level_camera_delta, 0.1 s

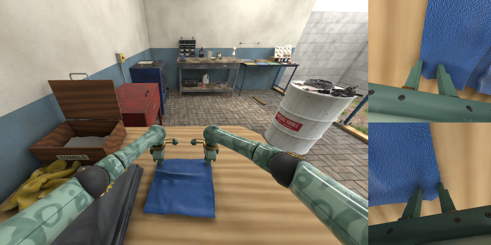R 128 581 430, -2 100 1, -1 -1 100, 30. L -127 581 428, 0 100 -1, 2 -1 -100, 29. Base. Head 0 36. Camera 1397, 0 59 81, 100 0 0

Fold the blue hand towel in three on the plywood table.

R501503495500500500490 L500504495499500500490 B500500500 E500500
